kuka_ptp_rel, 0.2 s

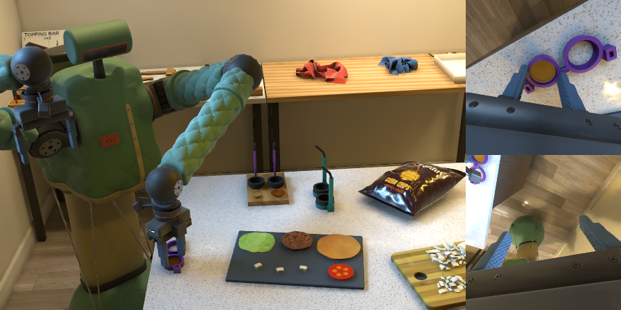R joints 154 58 -126 104 -56 103 -141, 634 -407 325, 0 0 -100, 0 -100 0, 110. L joints 115 1 -115 76 -59 75 -102, 816 -211 24, 0 0 -100, -24 97 0, 49. Torso joints 497. Base. Camera 1962 -821 936, -73 52 -44, 60 80 -6

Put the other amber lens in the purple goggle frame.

L: PTP_REL {A1 0.87, A2 0.58, A3 0.72, A4 0.27, A5 0.37, A6 1.04, A7 -0.09}
